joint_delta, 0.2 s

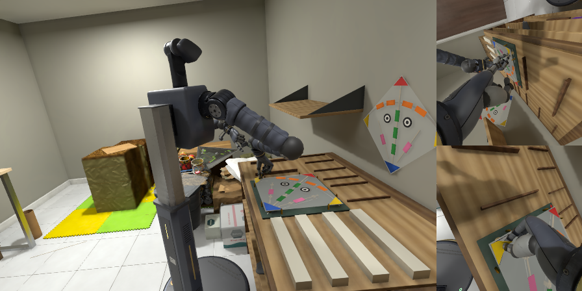R joints 19 56 -58 126 24 -82 81, 349 -224 896, -29 9 -95, 91 -29 -30, 0, tips 15 39 125, 17 50 125, 7 44 66, -10 42 58, -21 41 53. L joints 57 34 -76 89 116 -46 -151, 528 -21 1025, 54 -71 -45, 84 49 24, 0, tips 33 -78 95, 27 -143 97, 5 -41 64, -10 -37 61, -22 -37 55. Torso joints 841. Base. Camera -640 -823 1427, 71 65 -27, 65 -76 -11

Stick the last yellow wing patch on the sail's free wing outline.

R448512483531350533560500t501504499i500497500m500500503r500500502l500499502 Lt500500500i500500500m500500500r500500500l500500500 B500500500
